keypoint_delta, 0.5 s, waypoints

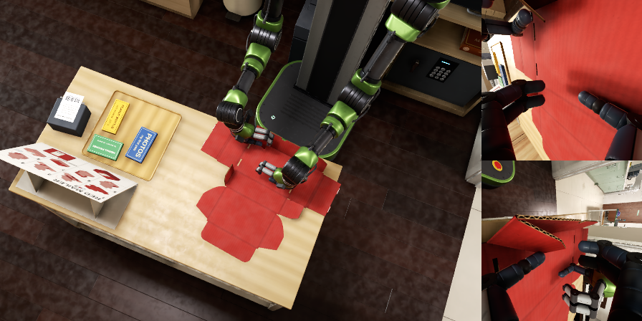R 122 1720 658, 80 55 -24, 53 -83 -16, 45, tips 0 -32 130, 12 30 130, -12 30 130. L 113 1751 546, -60 72 35, 61 69 -38, 45, tips 0 32 129, 12 -30 130, -12 -30 130. Base. Camera 2548, 1 95 32, 100 -1 0

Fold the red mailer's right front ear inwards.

R460483481488500469484491453t500499500i500501501m500501501 L575449512487499495479472501t500512503i500500500m500500500 B500500500
